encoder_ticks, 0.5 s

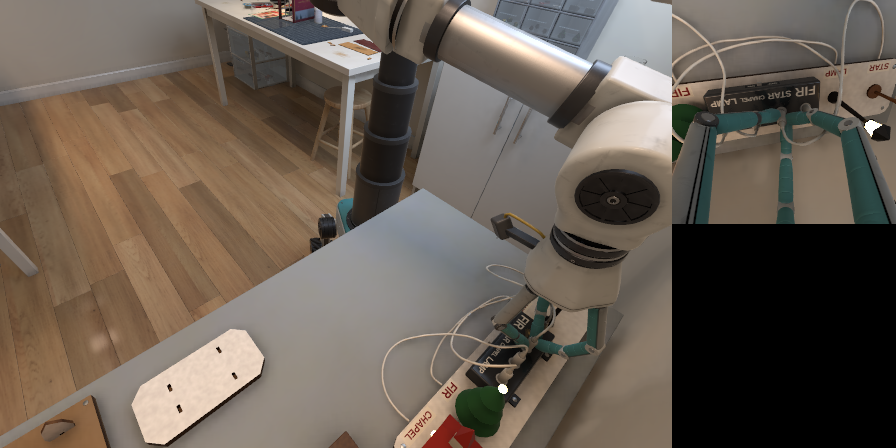R joints 65 10 -81 52 77 -69 -46, 701 -21 56, 3 23 -97, 9 97 23, 4, tips 0 -11 197, 3 5 198, -5 6 198. Torso joints 481. Base. Camera 853 -349 473, -70 17 -70, 19 98 5
2791,2166,1129,2636,2926,1264,1530,4,0,-11,197,3,5,198,-5,6,198,481,0,0,2048

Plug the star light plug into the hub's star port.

2785,2154,1126,2615,2927,1270,1523,40,0,15,186,-28,-16,179,26,-15,179,480,0,0,2048
